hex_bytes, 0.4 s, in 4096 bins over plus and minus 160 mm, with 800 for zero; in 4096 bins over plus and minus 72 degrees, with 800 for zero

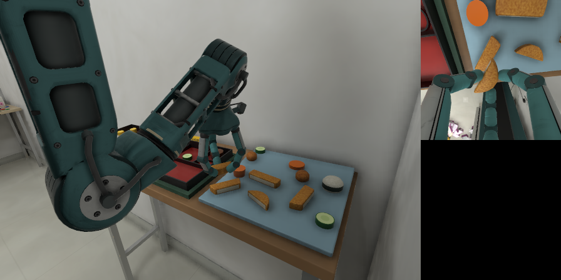R 2 256 454, 1 100 -1, 28 -1 -96, 28, tips 0 -23 152, 19 11 152, -20 11 152. Base. Camera 345, -3 38 92, 100 9 0

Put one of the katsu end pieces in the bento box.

62F3C98A68067FD518E83800800800800800800800800800800800800
